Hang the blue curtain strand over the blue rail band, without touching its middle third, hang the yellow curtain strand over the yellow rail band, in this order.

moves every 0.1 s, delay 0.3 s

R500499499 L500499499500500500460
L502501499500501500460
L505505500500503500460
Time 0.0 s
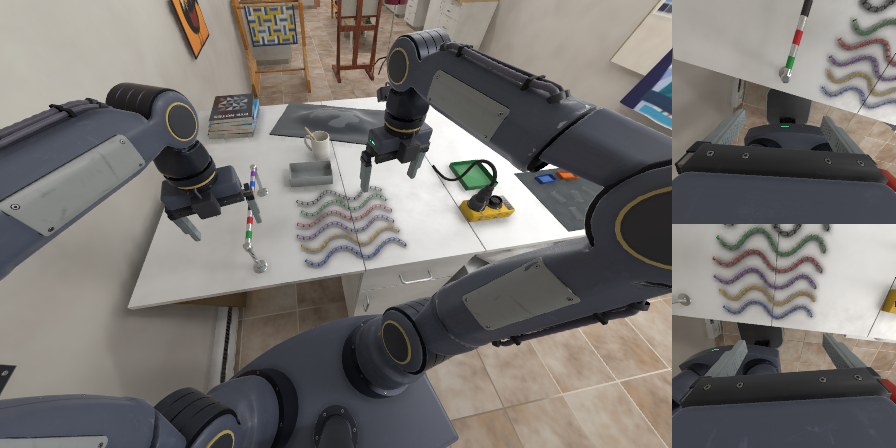C554 R530587339500600500593500536110e567531271 L445592312500600500593500536110e423529237

L510511502500506500500
L516517504500510500500
L522523505500513500460
L526527507501516500460
L529530508501518500464
L528530508500518500500
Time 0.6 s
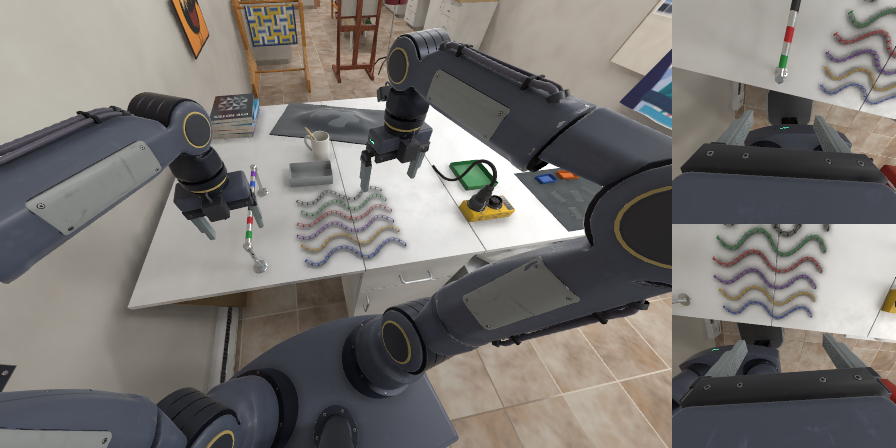C554 R530587340500600500593500536110e567531271 L449596313500600499596500528080e424529240

L529532508500518500500
L530531508500518499500
L530531508501518499500
L529531508501519500500
L529532508501519500500
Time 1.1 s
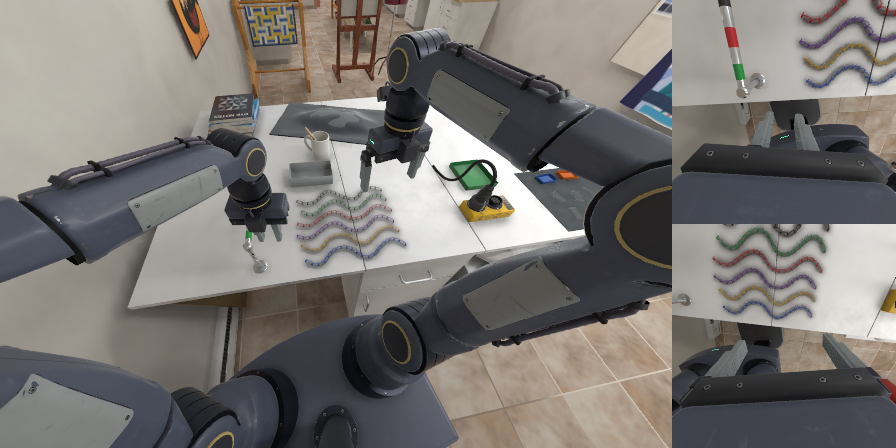C554 R530587340500600500593500536110e567531271 L463612318499600499600501498030e429531251

L529530508500517499500
L528530508500517499500
L529531508500518500500
L526528507501517500500
L523525506501515500500
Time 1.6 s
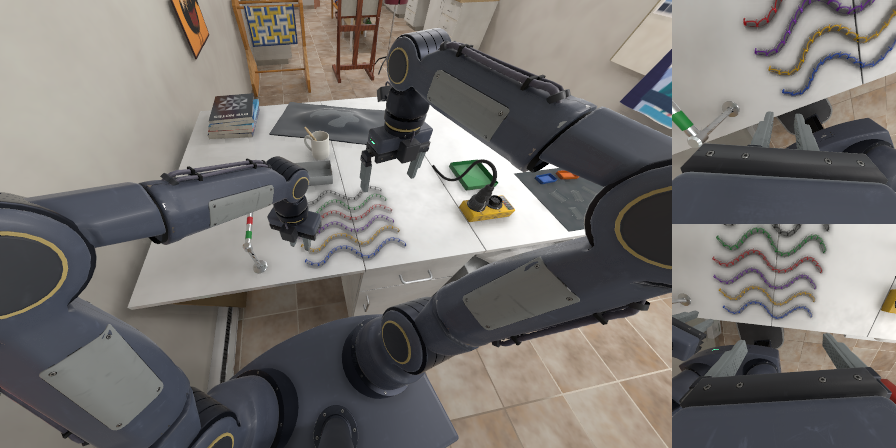C554 R530587339500600500593500536110e567531271 L478628322500600500594500466030e437535266

L517518505501511499500
L511512503500507499500
L506506501
hold
hold
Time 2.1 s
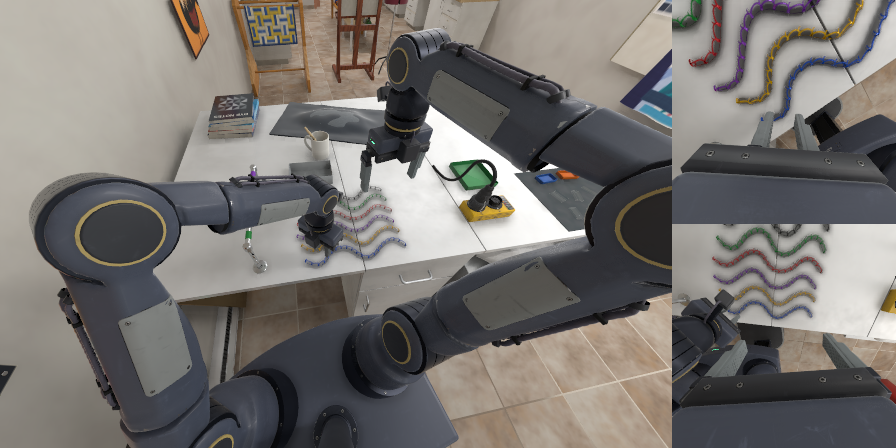C554 R530587339500600500593500536110e567531270 L491642326500600500581500442030e445542278

L499499498
L499499498500501500500
L499503499
L499509499
L498518499
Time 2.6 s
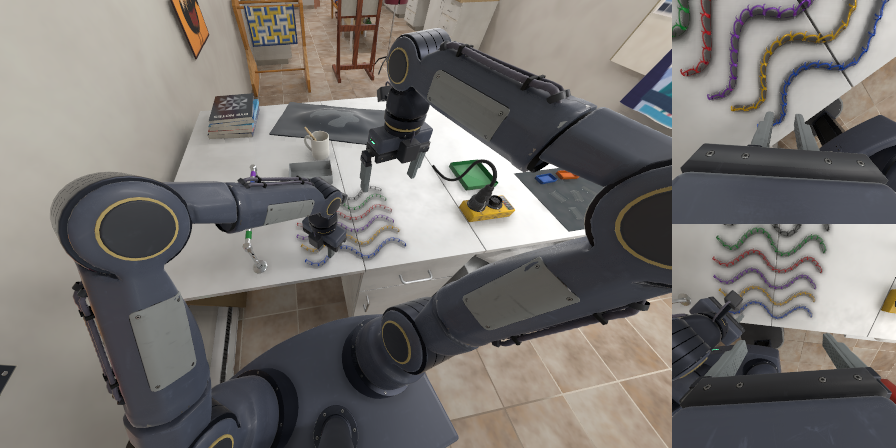C554 R530587339500600500593500536110e567531271 L493644327500600500580500440030e446543279

L498524499501500500500
L498525499
L499520499
L499512499
hold
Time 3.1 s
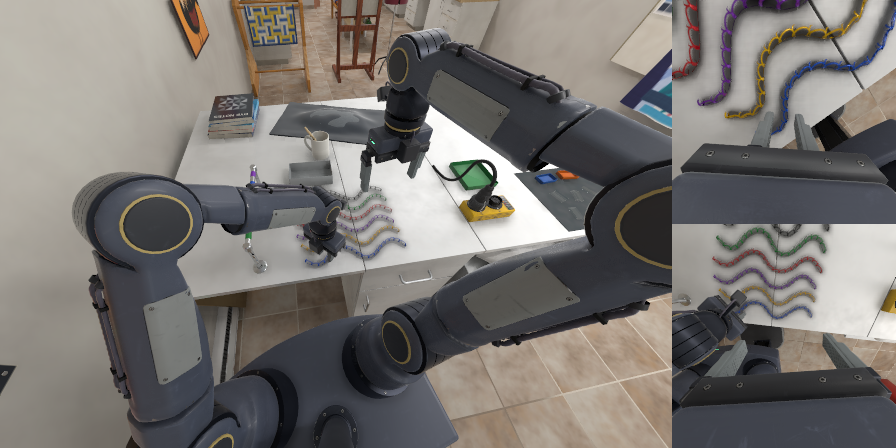C554 R530587339500600500593500536110e567531271 L492652327500600500579500439030e448545282

L499500499
L499499499500500500470
hold
hold
hold
hold
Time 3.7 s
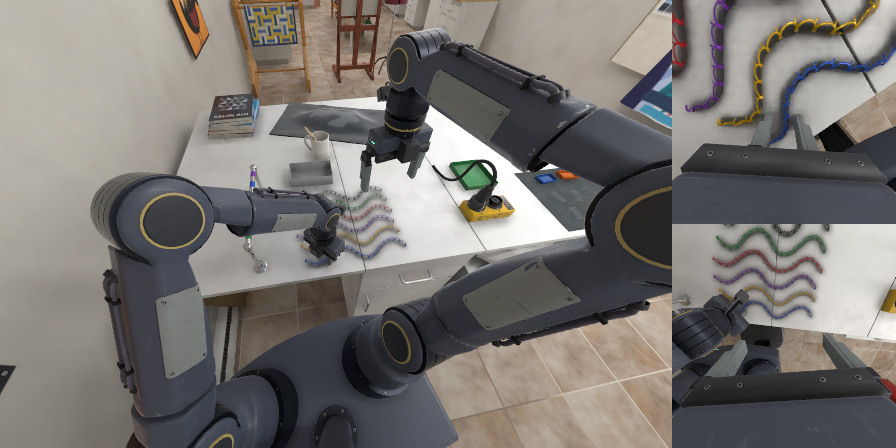C554 R530587339500600500593500536110e567531271 L492656327500600500579500439030e449547285

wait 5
L500499498
hold
hold
hold
L499495499
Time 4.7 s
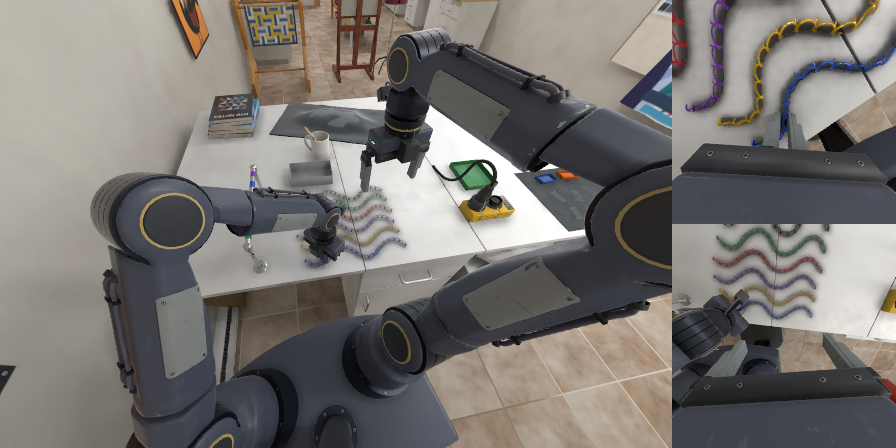C554 R530587339500600500593500536110e567531271 L492656327500600500579500439010e449547285

L498489499
L496479499501502501500
L493470500502504501500
L488461501502508501500
L483453501503510502500
L479449501504513503500
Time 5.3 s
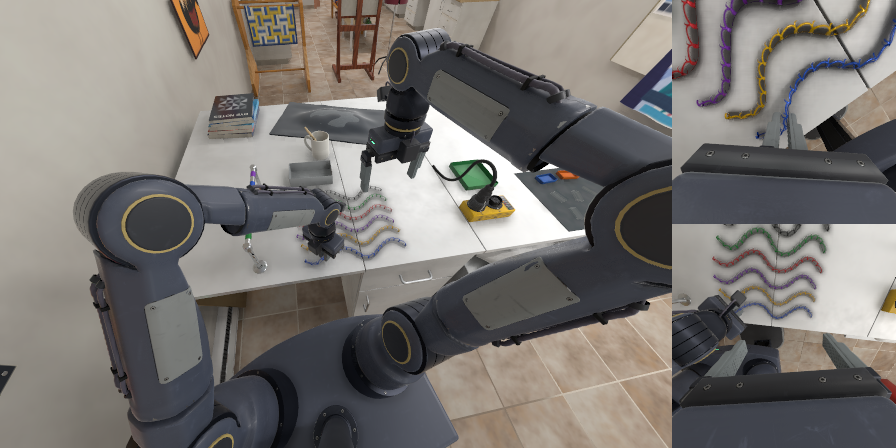C554 R530587339500600500593500536110e567531270 L491650327499600501578501437010e448546282

L477449501504514503500
L475448502504515503500
L476449501504515503500
L477449501504515503500
L478450501504514502500
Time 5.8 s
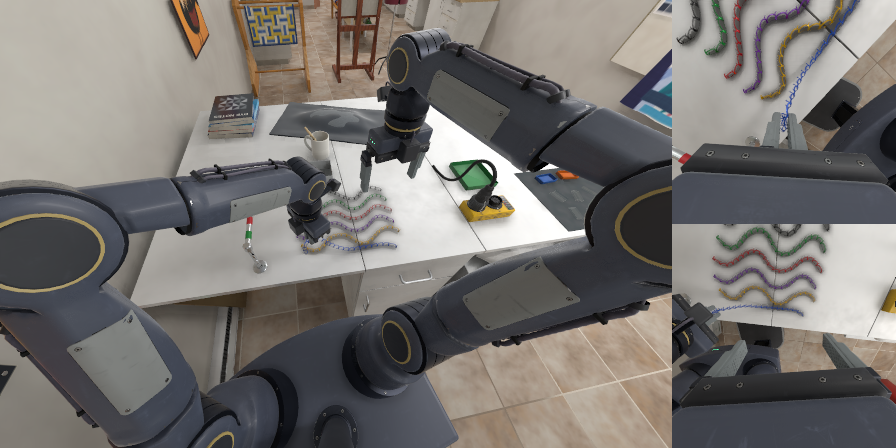C554 R530587339500600500593500536110e567531271 L482626328497600507563508423010e438537270

L477450501504514502500
L476448501504515503500
L477448501504515503500
L478449501504514503500
L480456501504512502500
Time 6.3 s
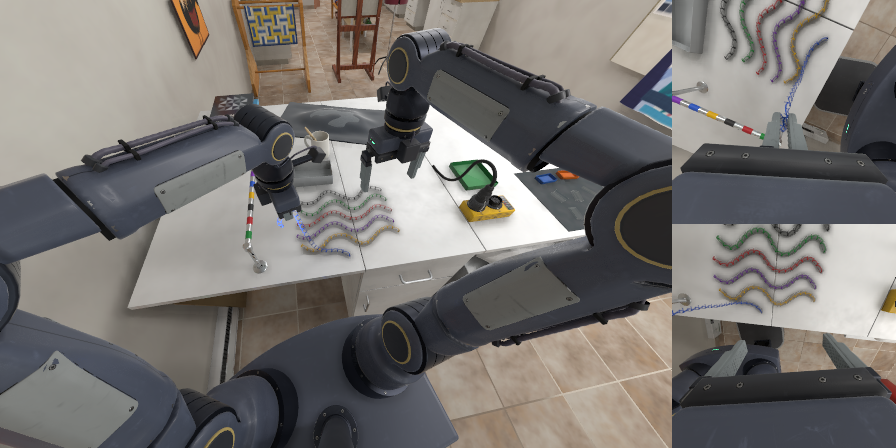C554 R530587339500600500593500536110e567531271 L470600329496599516540516410010e429533257

L483463501503511502500
L488474500502508502500
L493482499502505501500
L497491499
hold
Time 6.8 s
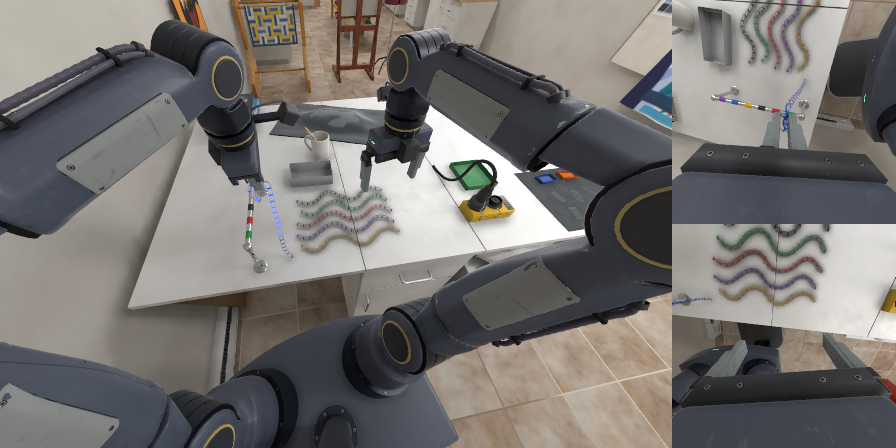C554 R530587340500600500593500536110e567531271 L460578331496597523518523404010e425531250

L499500499
hold
hold
hold
L499500504501500501500
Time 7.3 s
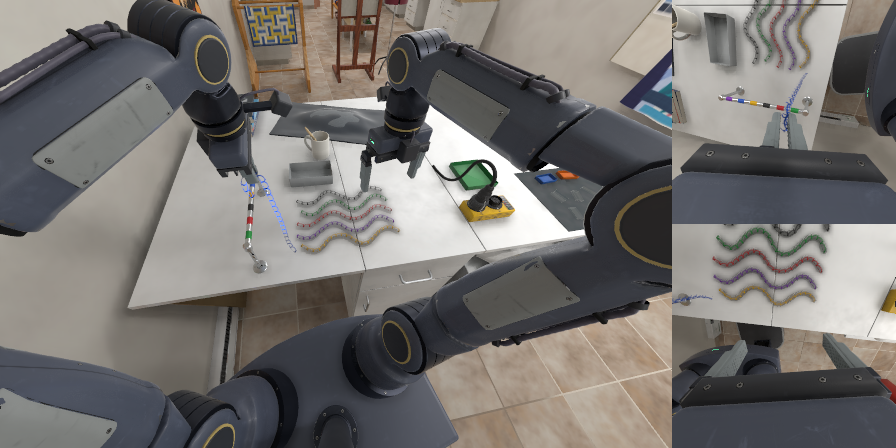C554 R530587340500600500593500536110e567531271 L459574331496597524516524404010e424531249

L497500512503500501500
L495500524505500501500
L492499535507500501500
L490499545509500501500
L488499551510500502500
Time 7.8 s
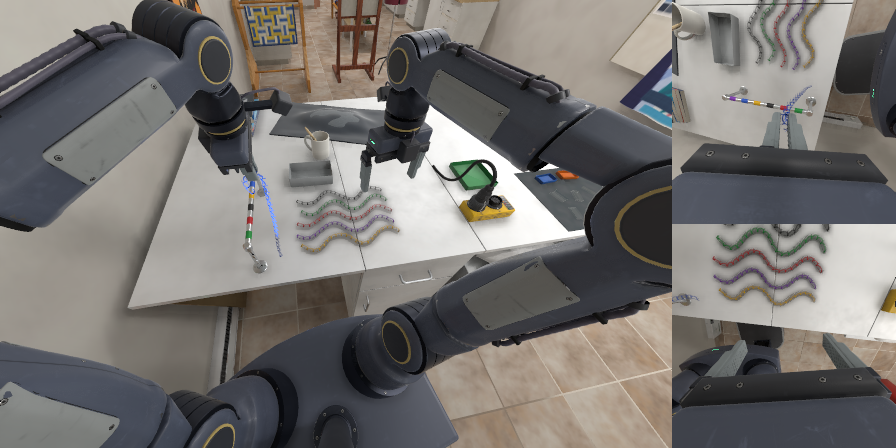C554 R530587340500600500593500536110e567531271 L458575334496596526515527405010e424531250

L487500553511500502500
L487500554511500502500
L488499552511500502500
L487500551511500502500
L483506543509500501500
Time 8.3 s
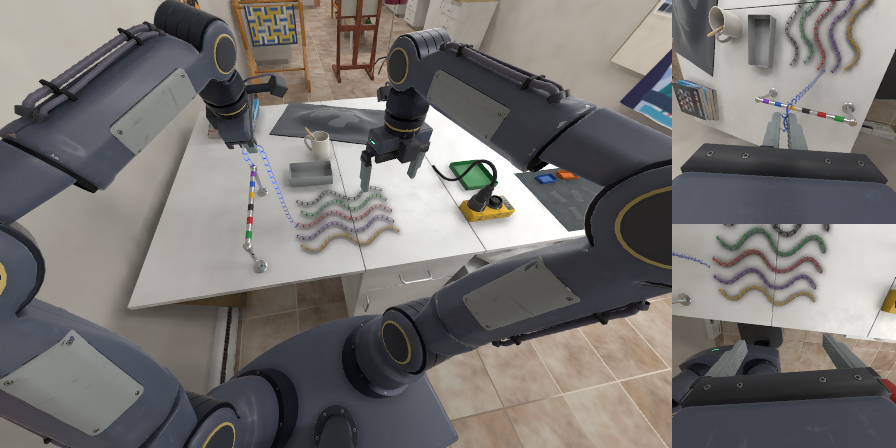C554 R530587339500600500593500536110e567531271 L452575359493591541514541410010e427535262

L478514532506500501500
L473525517502500500500
L469534505499500499500
L465538496497500499500
L462538493495500498500
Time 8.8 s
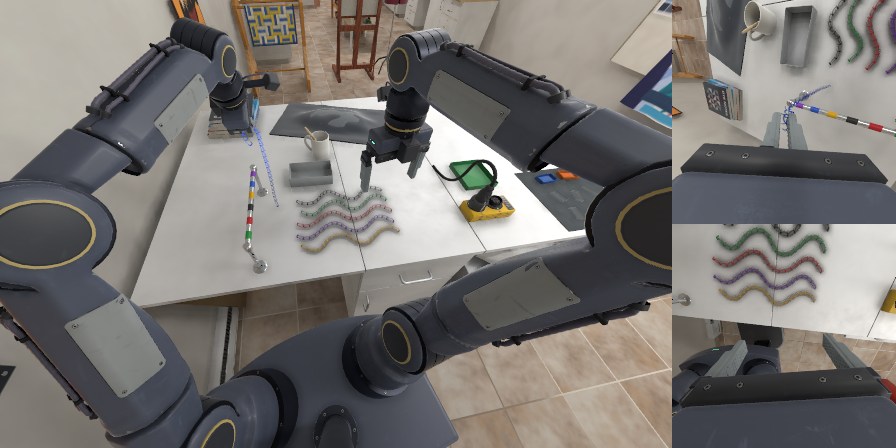C554 R530587339500600500593500536110e567531270 L444579381491585552513553416010e428542275

L459534492494500496500
L458530491495500495500
L458528491495500494500
L460528491495501493500
L465532493494501491500
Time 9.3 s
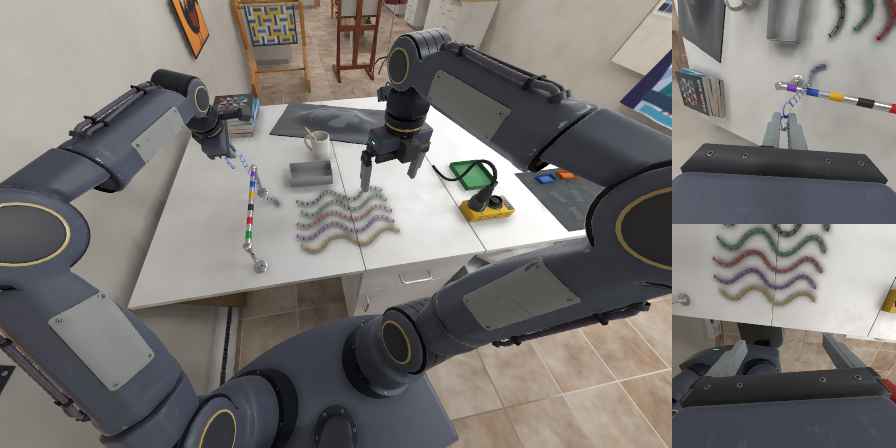C554 R530587339500600500593500536110e567531270 L425598380495589546515546413010e418545275

L471537494495501491500
L478541495495501491500
L486543496495501490500
L496543497494501490500
L504543499494502491500
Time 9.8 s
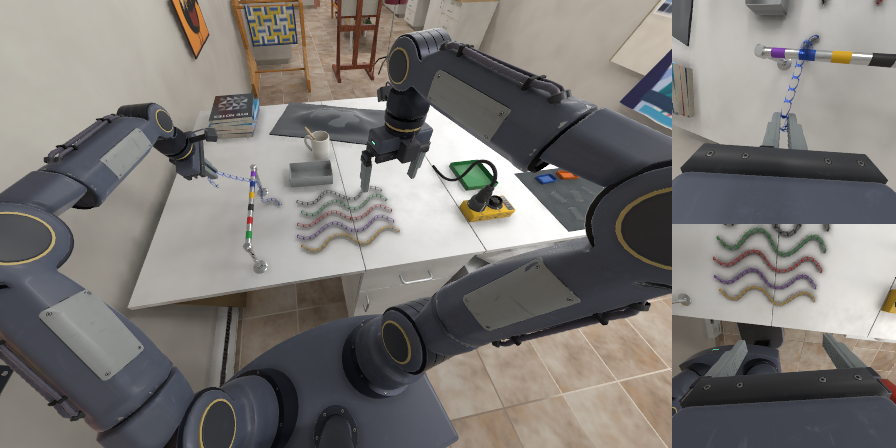C554 R530587339500600500593500536110e568531270 L407615376508592537520535409010e406553276

L512539501494502492500
L516535501494502493500
L518528501494502494500
L517521501495502495500
L514514501496501497500
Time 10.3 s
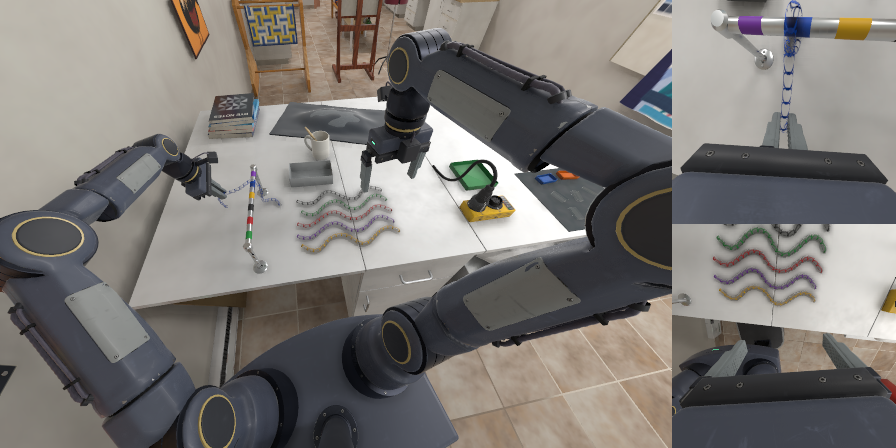C554 R530587339500600500593500536110e568531270 L408637376524593527522522405010e399565283

L510509501498501498500
L505504500
hold
hold
hold
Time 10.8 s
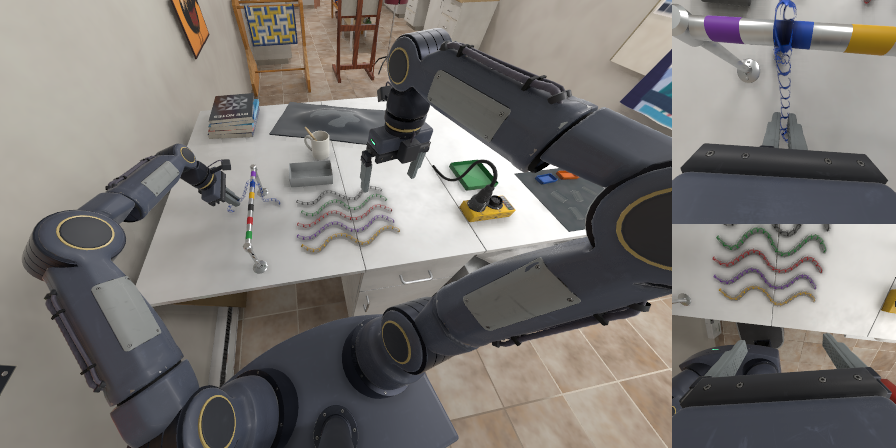C554 R530587339500600500593500536110e568531270 L415646377531593519520513403010e400573289

L500500499500500500520
hold
hold
hold
hold
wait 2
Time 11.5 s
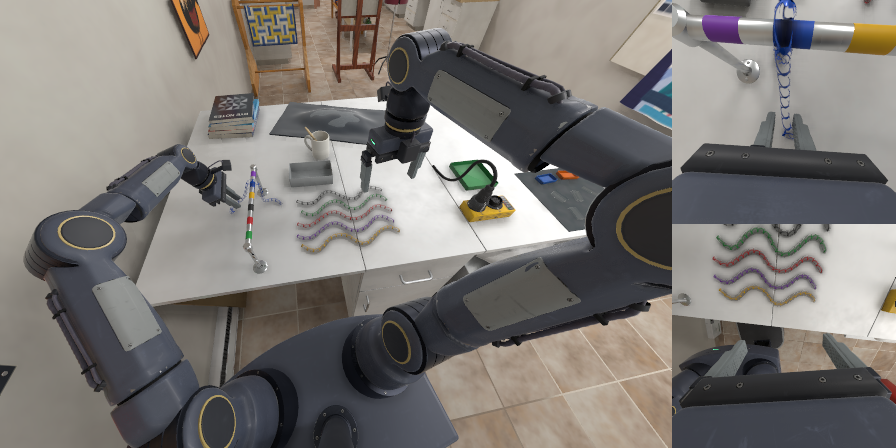C554 R530587339500600500593500536110e568531270 L415646377531593520520514403030e400573289

hold
hold
hold
hold
hold
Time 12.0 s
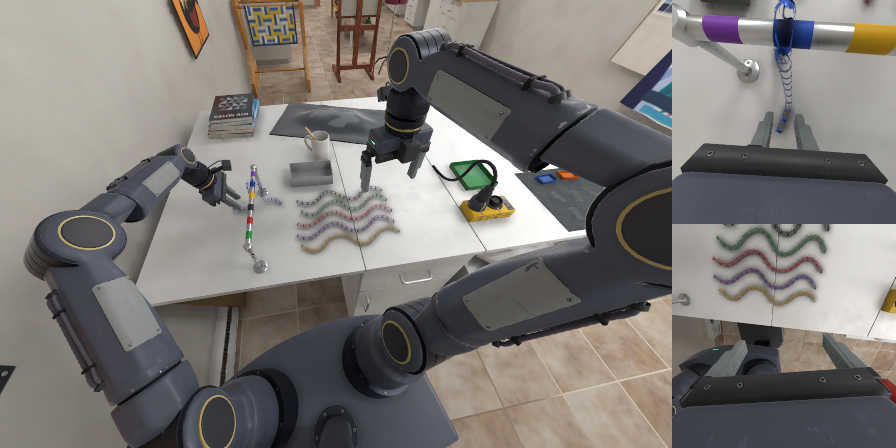C554 R530587339500600500593500536110e568531270 L415646377531593520520514403030e400573289

hold
hold
hold
hold
L501493498499499500500
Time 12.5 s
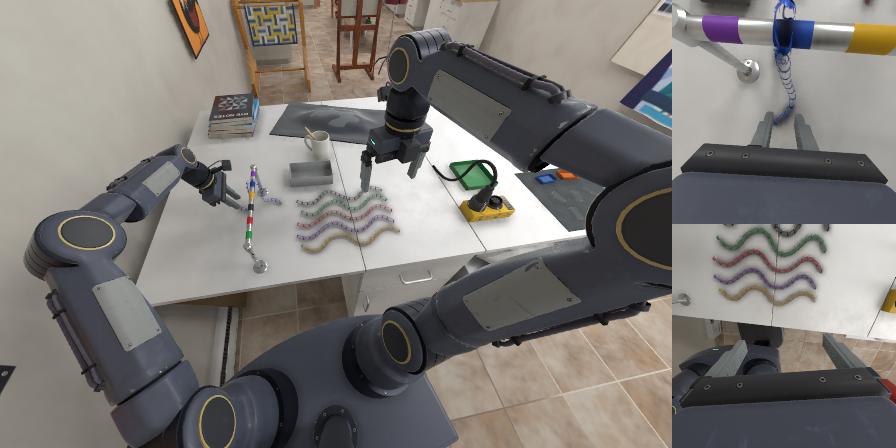C554 R530587339500600500593500536110e568531270 L415646377531593520520514403030e400573289

L502486497499499501500
L503475496499498502500
L504466494498497502500
L504456492497496503500
L505449491497496503500
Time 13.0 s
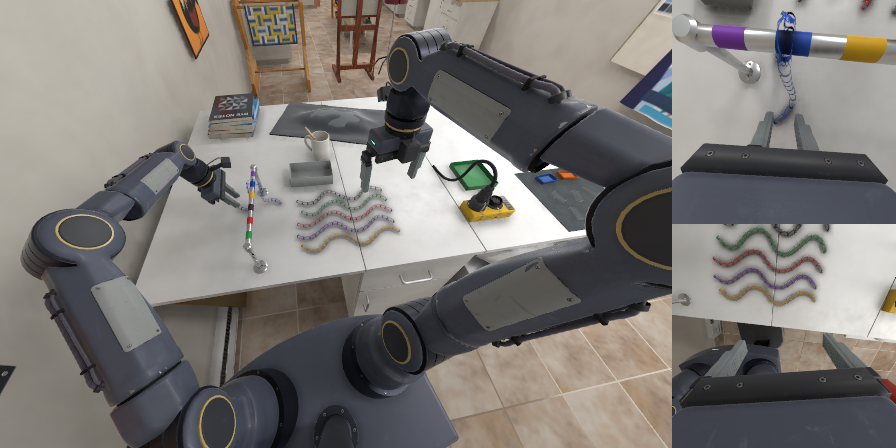C554 R530587339500600500593500536110e568531270 L415643377530593519521513403030e401572289

L510449490497496504500
L515455489497495504500
L524467486496495503500
L532478483496496503500
L541488481496496504500
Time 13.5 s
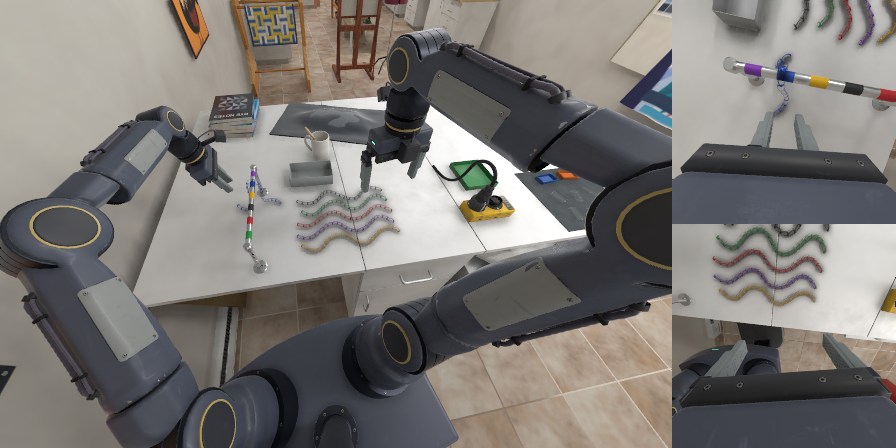C554 R530587339500600500593500536110e568531270 L419620373524596516528510404030e406561285

L547495479497495504500
L550502477497495503500
L548508476497495503500
L545516476496496503500
L542522476496496504500
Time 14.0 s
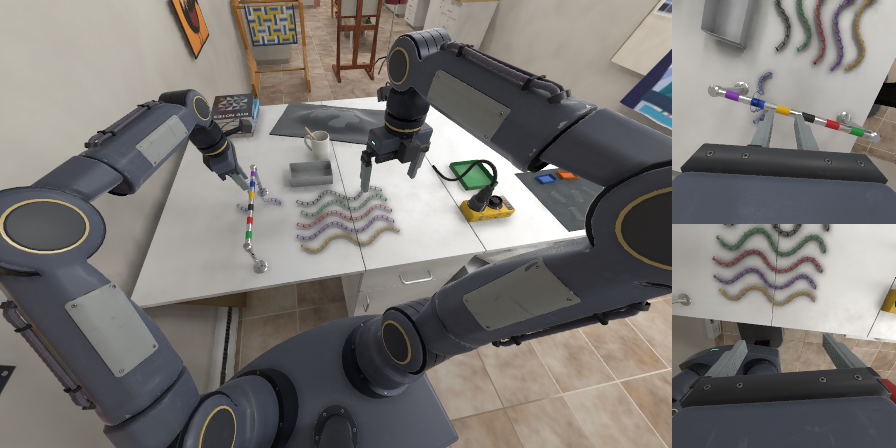C554 R530587339500600500593500536110e567531270 L437612364516598512536506407030e415551280

L540527475496495503500e514496502
L539528475497495503500e514498503
L539529475497495503500
L540530475497496504500
L539529475497496504500
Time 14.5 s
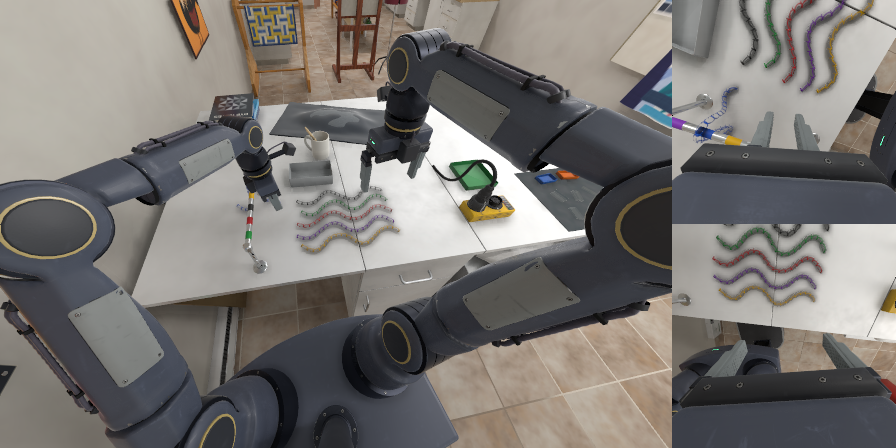C554 R530587339500600500593500536110e567531270 L459622352509599507543502410030e424545278

L538530475496496503500
L533526478497496502500
L528522481498496502500
L520514486498497502500
L513509490
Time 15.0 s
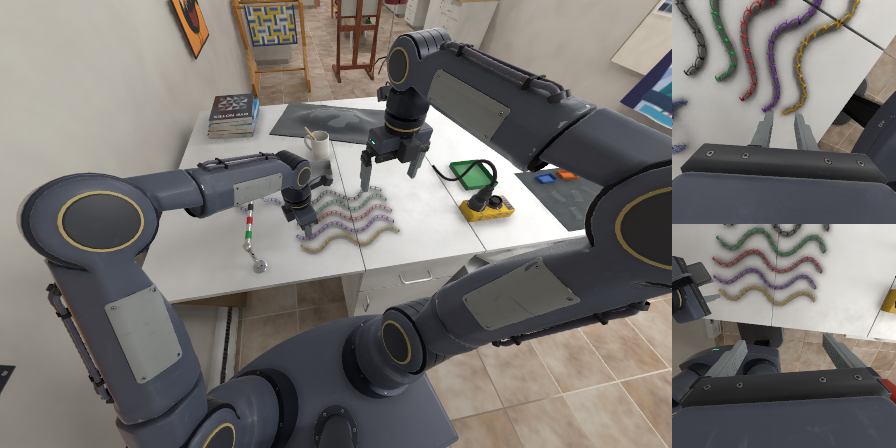C554 R530586339500600500593500536110e567531271 L480638340502600502550500413030e435545281

L506504495
hold
hold
hold
L499505499
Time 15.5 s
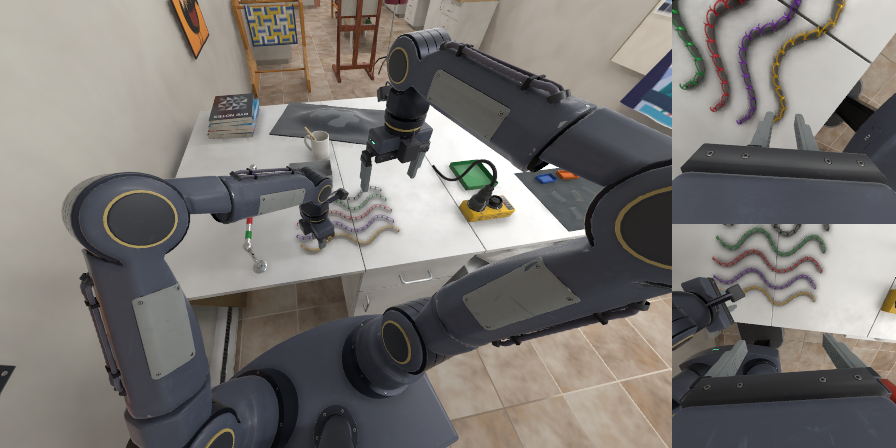C554 R530587339500600500593500536110e567531270 L487644335500600499553500415030e442547284

L499512499
L498521500
L498525500
L498524500501500500500
L499516499
L499508499
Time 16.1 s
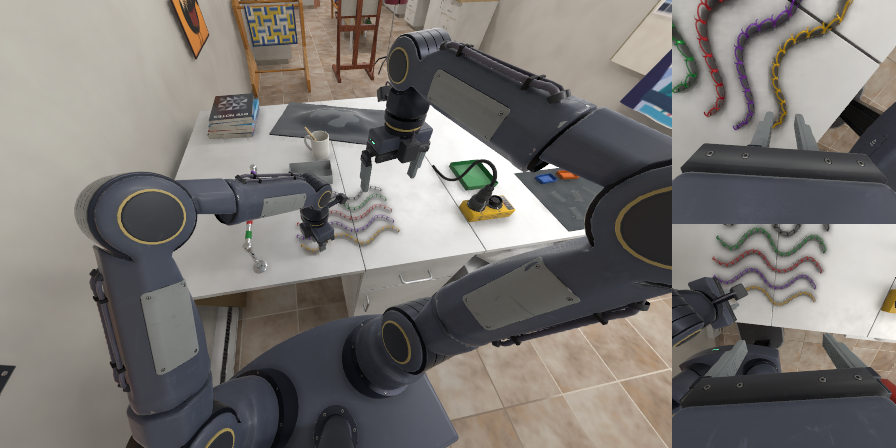C554 R530587339500600500593500536110e567531271 L487650335500600499553499415030e443548286

hold
hold
L499499499500500500470
hold
hold
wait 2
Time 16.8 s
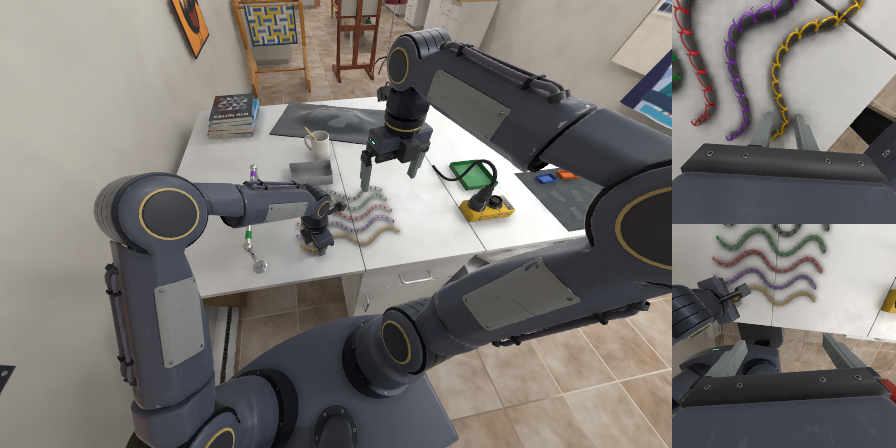C554 R530587339500600500593500536110e567531270 L487656336500600500553500415030e444551289

hold
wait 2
L500495499
L499489498
L497479498501501500500
L494469499502502500500
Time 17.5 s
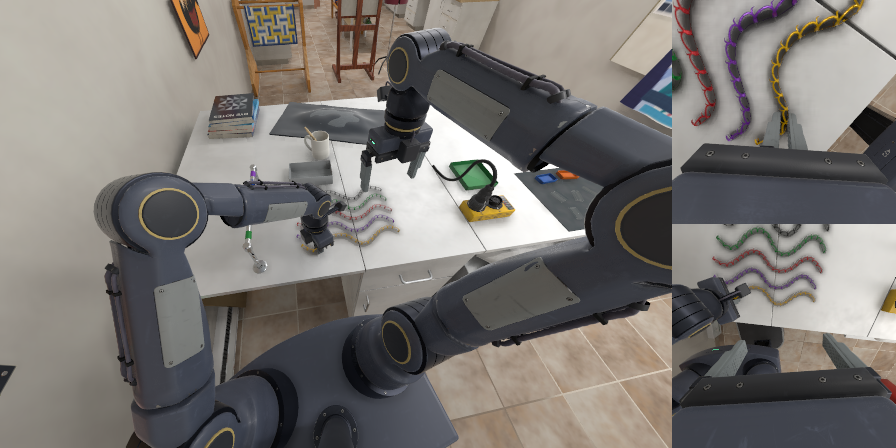C554 R530587339500600500593500536110e567531270 L487656336500600500553500415010e444551289

L490459499502504501500
L486453499503506501500
L482448499504507502500
L480446499504507502500
L479446499504507502500
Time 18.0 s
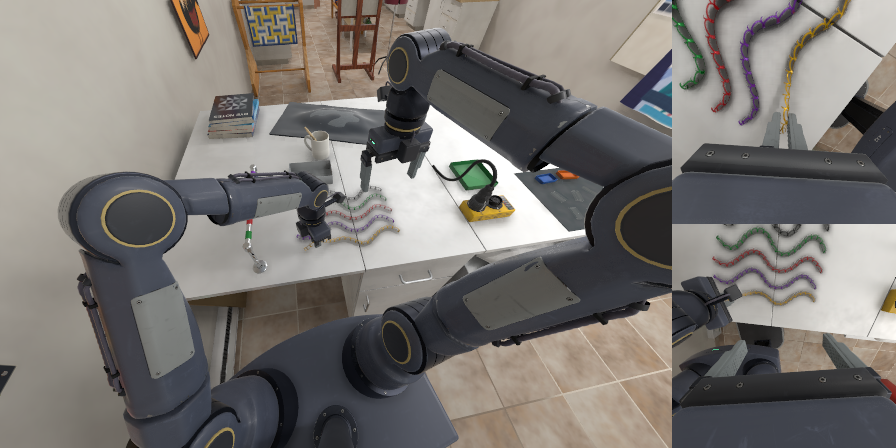C554 R530587339500600500593500536110e567531270 L484644336499600502550502414010e440546283

L479447499504508502500
L480447499505508502500
L481449499505508502500
L480449499504507502500
L480447499504507502500
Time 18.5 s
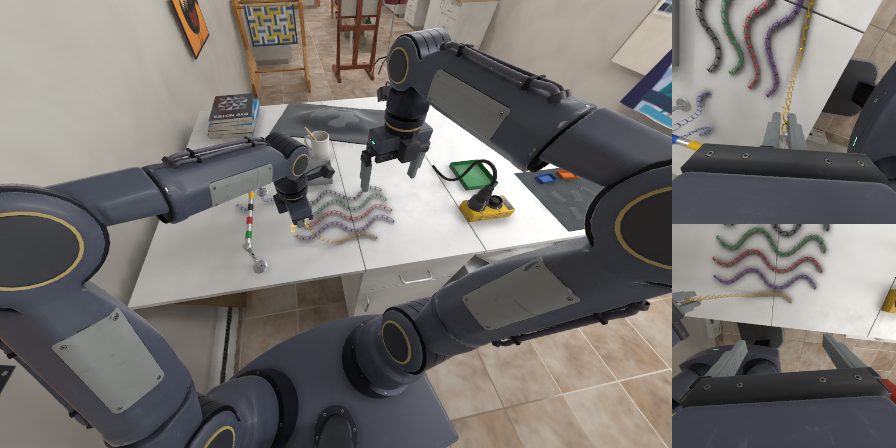C554 R530587339500600500593500536110e567531271 L475617336497600510538510408010e432537269

L480447499504508502500
L480448499505508502500
L482453500504507501500
L485461499503506501500
L490474499502504501500
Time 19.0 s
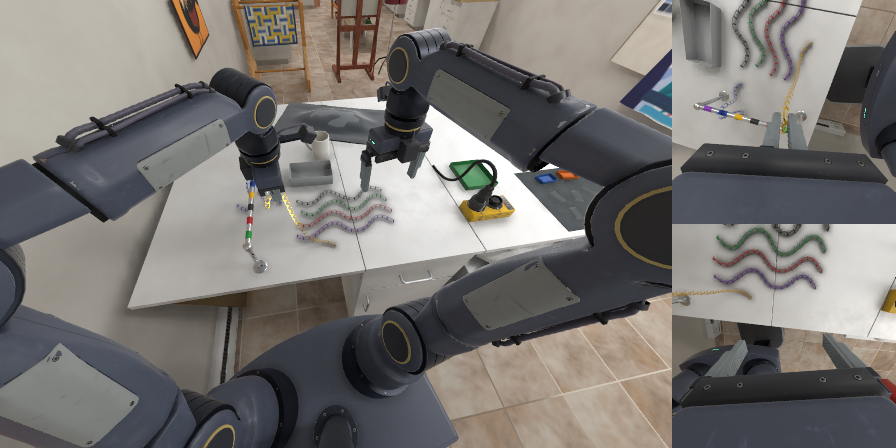C554 R530587339500600500593500536110e567531271 L465591336496598518525518405010e427533258

L494483499502502501500
L497491499
hold
hold
hold
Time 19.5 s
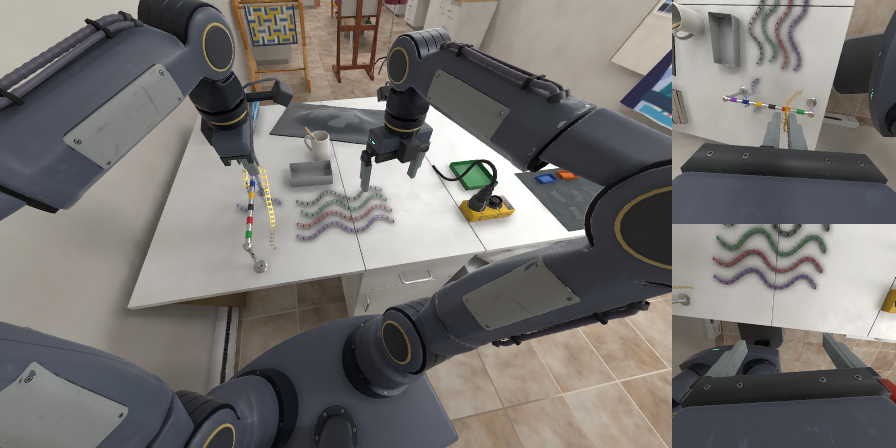C554 R530587339500600500593500536110e567531271 L458573336496597523516524404010e426532254

hold
hold
L499499502501500500500
L498499507502500500500
L495500515503500500500
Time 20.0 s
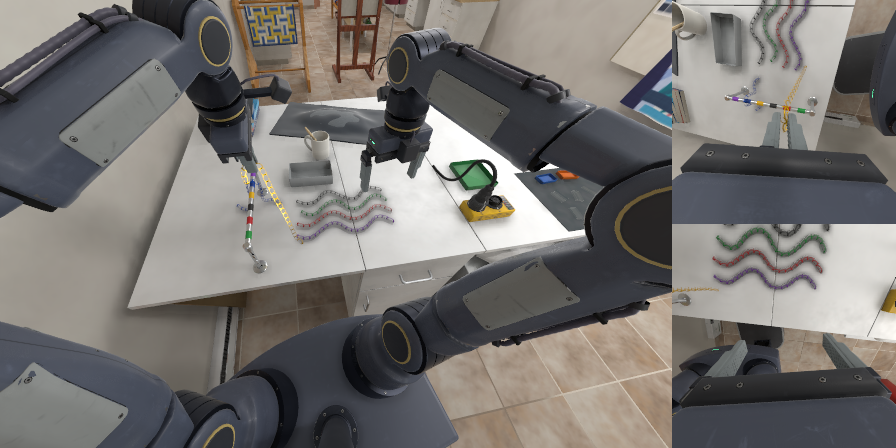C554 R530587339500600500593500536110e567531271 L458572336496597524516524404010e426532254

L493500523504500501500
L492500529505500501500
L492499532506500501500
L491499533506500501500
L490500533506500501500
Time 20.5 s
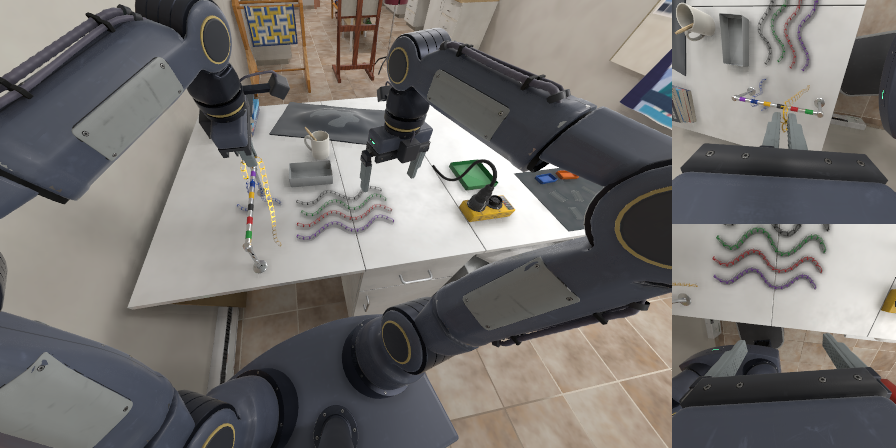C554 R530586340500600500593500536110e567531271 L456573343496596527516527405010e426533258

L490500534506500501500
L490501532506500501500
L487507526505500501500
L481514519
L474525509
